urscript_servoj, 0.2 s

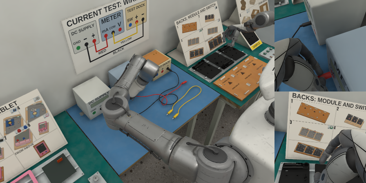R joints 45 116 -63 102 -58 30 -162, 529 -524 203, 13 36 -93, 94 -35 0, 11, tips 17 32 122, 18 70 123, 7 47 80, -11 44 71. L joints 79 28 -70 73 -125 100 -21, 702 50 41, 38 -23 -90, 1 -97 26, 0, tips 18 -39 122, 19 -60 123, 7 -49 67, -11 -47 60. Torso joints 613. Base. Camera -10 566 951, 55 -44 -71, -64 -77 -3
servoj([0.7854, 2.0282, -1.1016, 1.7738, -1.0065, 0.5156, -2.8243]) # right
rq_move(229) # right
set_thumb([0.017, 0.032, 0.122]) # right
set_index([0.018, 0.070, 0.123]) # right
set_middle([0.007, 0.047, 0.080]) # right
set_ring([-0.011, 0.044, 0.071]) # right
servoj([1.3761, 0.4820, -1.2275, 1.2801, -2.1758, 1.7429, -0.3709]) # left
rq_move(255) # left
set_thumb([0.018, -0.039, 0.122]) # left
set_index([0.019, -0.060, 0.123]) # left
set_middle([0.007, -0.049, 0.067]) # left
set_ring([-0.011, -0.047, 0.060]) # left
set_torso([0.613])
set_base([0.000, 0.000, 0.0000])

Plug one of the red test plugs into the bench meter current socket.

servoj([0.7850, 2.0243, -1.0998, 1.7705, -1.0101, 0.5180, -2.8219]) # right
rq_move(228) # right
set_index([0.018, 0.069, 0.123]) # right
set_ring([-0.011, 0.044, 0.072]) # right
servoj([1.3812, 0.4756, -1.2264, 1.2490, -2.1833, 1.7270, -0.3896]) # left
set_thumb([0.021, -0.066, 0.108]) # left
set_index([0.025, -0.034, 0.105]) # left
set_middle([0.007, -0.049, 0.068]) # left
set_ring([-0.011, -0.046, 0.060]) # left
